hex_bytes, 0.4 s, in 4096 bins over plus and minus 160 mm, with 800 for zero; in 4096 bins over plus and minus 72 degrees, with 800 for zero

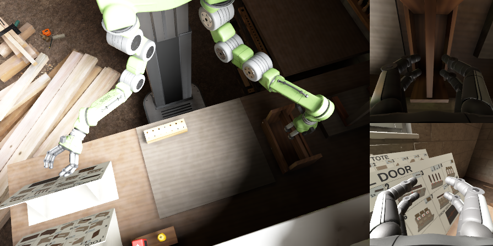R -549 1155 275, -46 15 -87, -88 -1 47, 56, tips 19 -36 146, 18 36 147, -18 36 147, -18 -35 146. L 474 1211 454, 1 100 0, 95 -1 30, 41, tips 19 28 146, 18 -29 146, -18 -30 147, -18 27 146. Base. Camera 2208, -2 92 38, 100 2 0

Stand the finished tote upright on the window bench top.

8008008008008008008F88008008008008008008008008008008008008017F85388008008009B3800800800800800800800800800800800800800800800
